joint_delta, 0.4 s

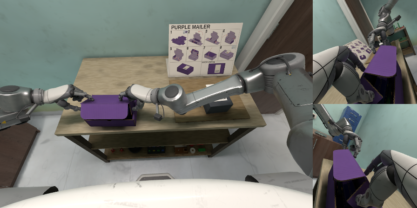R joints 65 41 -100 116 -31 -26 111, 470 109 961, 10 51 -85, 46 73 50, 34, tips 13 16 134, 17 86 135, 7 47 80, -10 44 71. L joints 14 81 -48 104 -18 40 79, 478 298 961, 6 -52 -85, -40 77 -50, 35, tips 13 -16 134, 16 -87 135, 7 -47 80, -11 -44 71. Torso joints 786. Base. Head -3 56. Camera 126 -1 1472, 55 -3 -83, -5 -100 0

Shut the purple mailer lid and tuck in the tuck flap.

R616501430565663437516501t499500500i499499500m500500500r500500500 Lt499500500i500500500m500500500r500500500 E500499
